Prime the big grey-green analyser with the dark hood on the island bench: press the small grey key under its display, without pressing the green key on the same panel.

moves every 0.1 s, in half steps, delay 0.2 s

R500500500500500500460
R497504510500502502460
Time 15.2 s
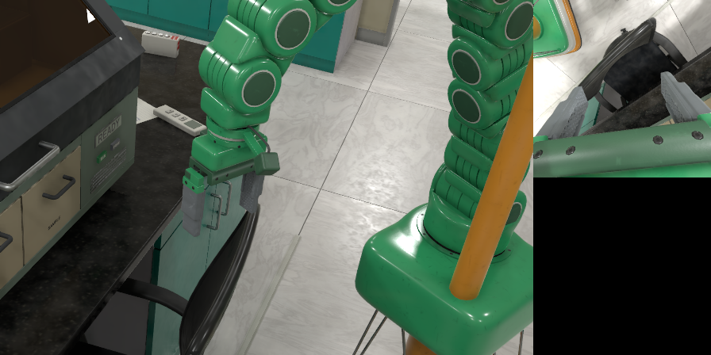C532 R506651463500600500427500432094e557555497

R495508529499506508460
R493516551497512514460
R489522571496516519460
R483522586494520523460
R482528598495524525467
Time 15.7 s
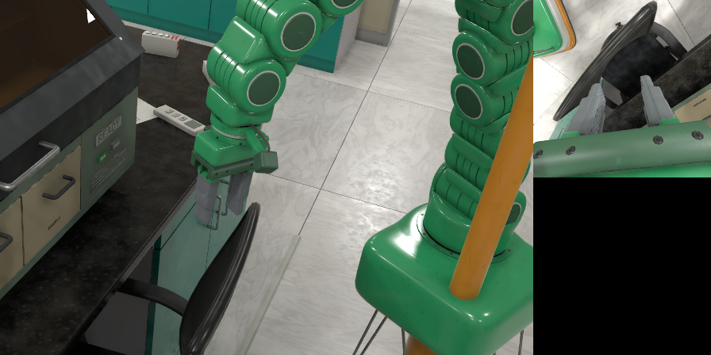C532 R504655473490600499422492438032e562554504

R481530605493524527500
R477528605493524529500
R475530607495526529500
R477530607495526529500
R475532605495524529500
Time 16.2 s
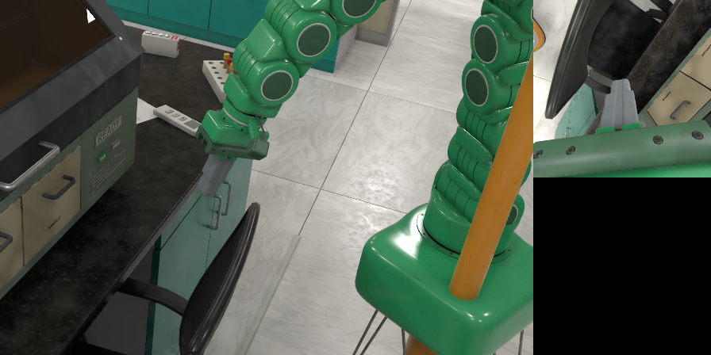C532 R498663501466594497415468458000e570555517

R471532606495524529500
R469532606497526526500
R469532606495526529500
R467534604495526529500
R462536602495526529500
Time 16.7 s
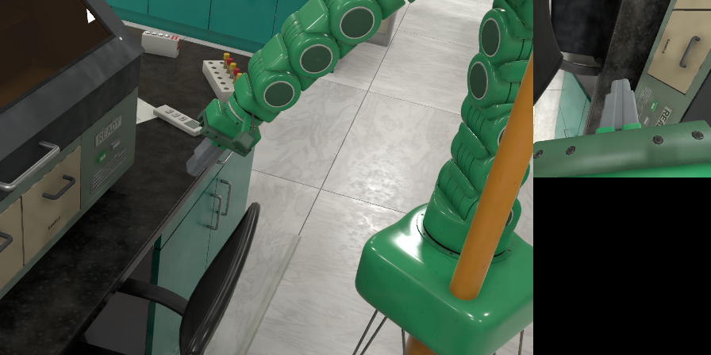C532 R490672529443582502419445480000e569563527

R458538601495526529500e450552523
R452538597495524529500e442558524
R447540592495524529500e432562541
R443542590495526529500e425566556
R442542580495526527500
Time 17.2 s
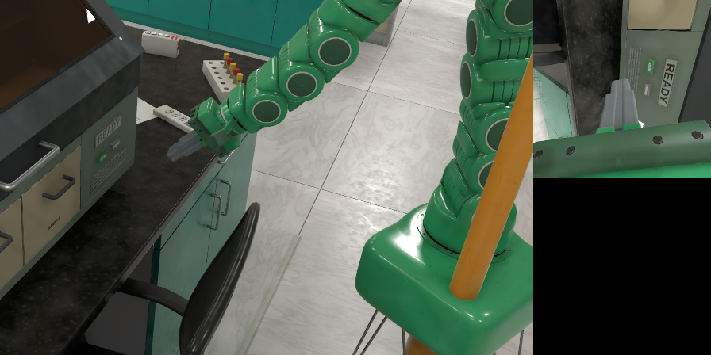C532 R478682556426566513434425500000e555576538

R440538564496522524500
R446534544498516518500
R458524526497512514500
R475516513499508510500
R488504503
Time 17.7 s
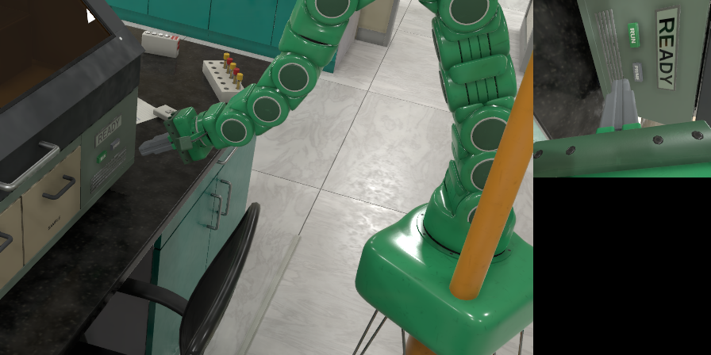C532 R464691571418552524450415514000e538592547

R496500498
hold
hold
hold
R488502505
R477504508
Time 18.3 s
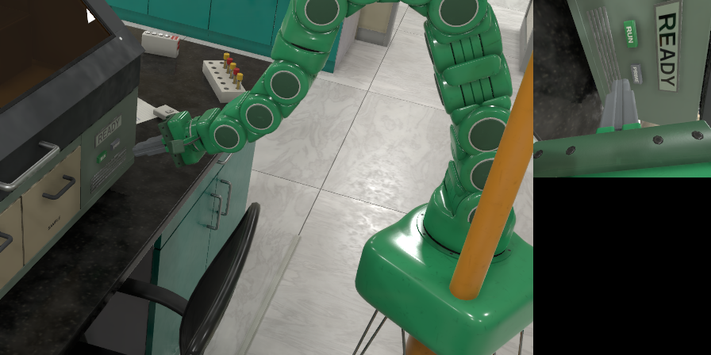C532 R462692572417550526452413515000e537593547

R473506511
R473506511
R477506508
R483504506
R486502505
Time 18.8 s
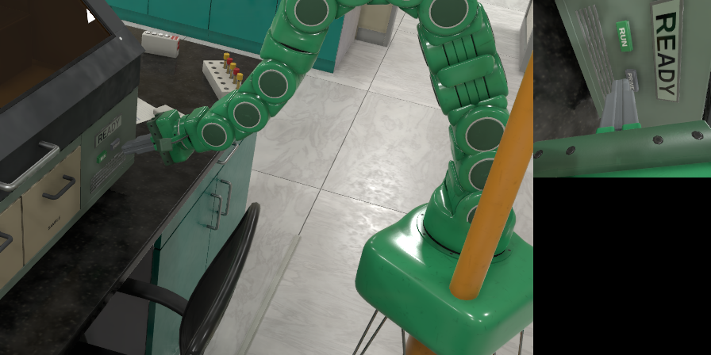C532 R456693574417550526452413515000e532596549

R486500505e492504499
R486500503e494504497
R488500503e494502501
R492500503e496502502
R494500503e498500500
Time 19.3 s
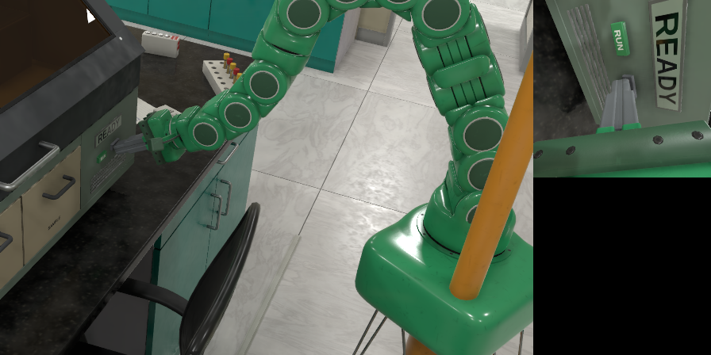C532 R452694575417550526452413515000e530597549

hold
hold
R506498497
R517496494
R527494491
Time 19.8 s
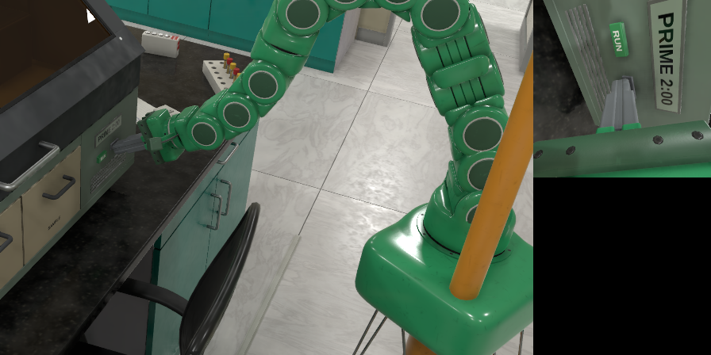C532 R453694575417550526452413515000e530597549

R531494491
R521496494
hold
R502502500
R502502500
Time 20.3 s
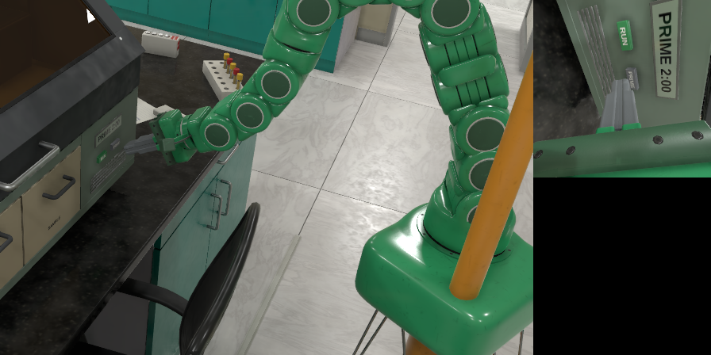C532 R458692573417550526453413515000e534595548

hold
hold
R516492494500500500540
R531482491500500500540
R545472485500500500540
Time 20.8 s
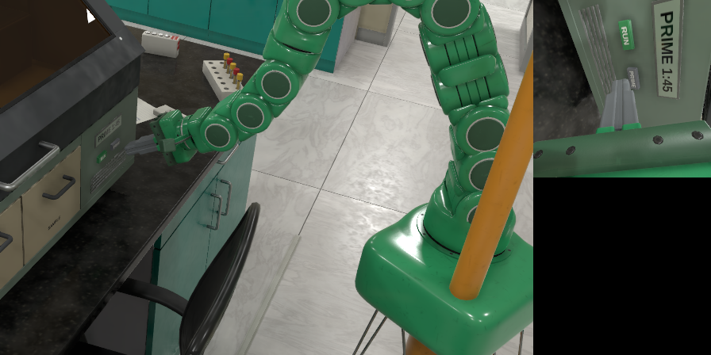C532 R459692573417550526452413515000e535594548

R547468483500500498540e543468467
R529478489500500498540e529480467
R510494497500500500540e509494485
R500500500500500500536
hold
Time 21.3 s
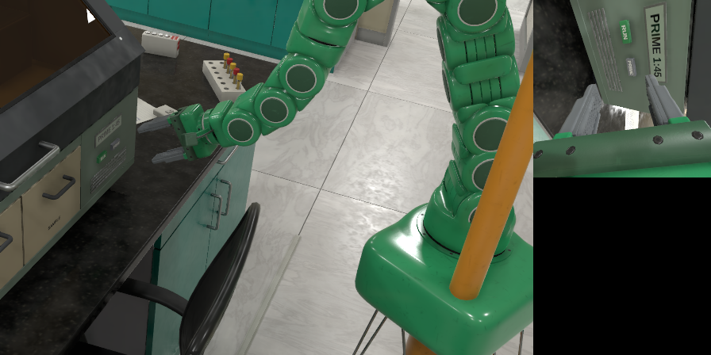C532 R468686570417550526452413515072e543588543

hold
hold
hold
hold
hold
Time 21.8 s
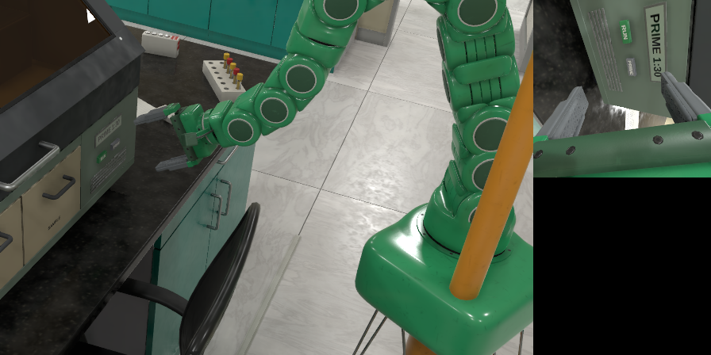C532 R468687570417550526452414515094e543588543

hold
hold
hold
hold
hold
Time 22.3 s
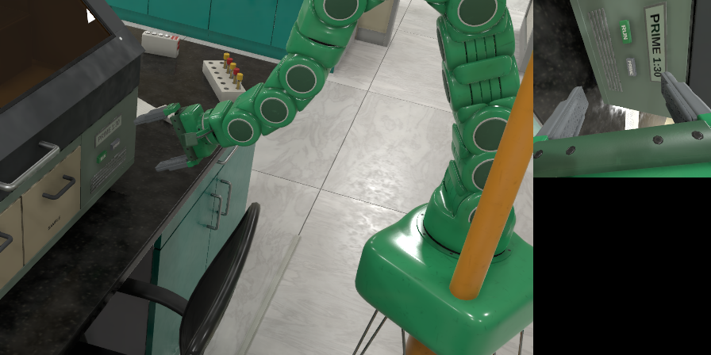C532 R468687570417550526452414515094e543588543

hold
hold
hold
hold
hold
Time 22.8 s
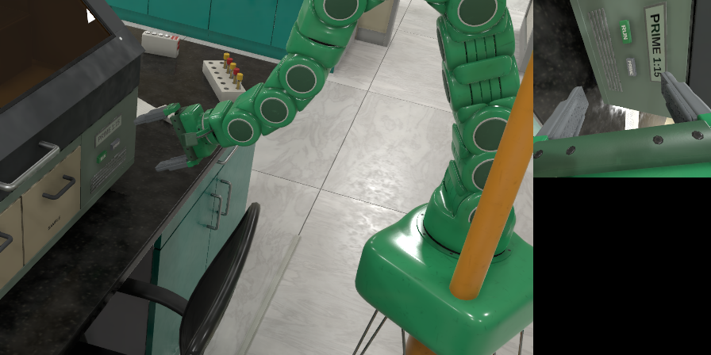C532 R468687570417550526452414515094e543588543

done
